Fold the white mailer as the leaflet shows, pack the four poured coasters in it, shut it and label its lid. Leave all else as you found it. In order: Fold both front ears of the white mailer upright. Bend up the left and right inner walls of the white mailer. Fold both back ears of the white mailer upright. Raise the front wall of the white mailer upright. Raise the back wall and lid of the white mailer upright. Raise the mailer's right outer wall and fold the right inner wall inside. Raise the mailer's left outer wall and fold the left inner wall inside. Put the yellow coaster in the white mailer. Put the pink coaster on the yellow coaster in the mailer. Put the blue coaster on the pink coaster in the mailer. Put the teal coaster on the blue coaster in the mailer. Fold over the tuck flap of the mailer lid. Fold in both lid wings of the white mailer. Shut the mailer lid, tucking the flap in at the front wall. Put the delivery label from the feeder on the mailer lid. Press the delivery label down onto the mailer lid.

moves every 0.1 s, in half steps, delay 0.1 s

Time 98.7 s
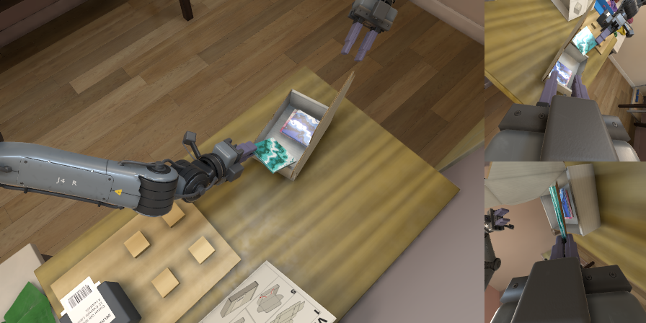C566 R499669334559554560462584461007e391590295 L560647382457552426410467530030e551578491

R574528591499482502500 L502482470468516488500
R573530590497484501500e594544531 L502482470468516488500
R568530585497484501500 L501482469467516490500
R553532566499488502500 L501482469467516490500
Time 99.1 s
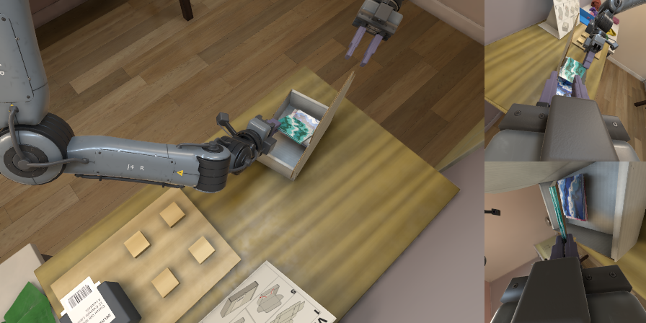C566 R515675354549556567467583455007e411602301 L560643375451537421413485547030e552580486

R534534547500494500500 L500484473470514489500
R518530525 L498492483481508492500
R507522513
R503512504 L500500500
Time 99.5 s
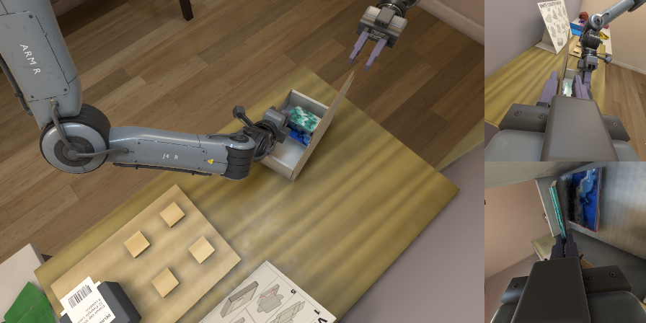C566 R522682363546556569469583453007e424607307 L560640371446526420417500556030e554582479

hold
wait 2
R500500500499500502540
R501502498499500502540
R501502498500500500540
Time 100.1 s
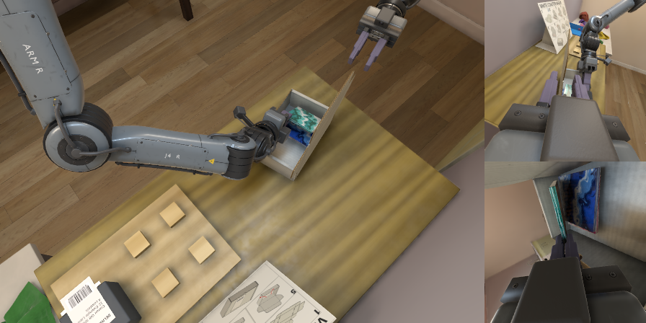C566 R522683364546556569469583453007e425607308 L560640371447526420417500555030e554582480

R500502500498500499540
R499500502498500499540
R500500500500500500540
R501500498500500500540
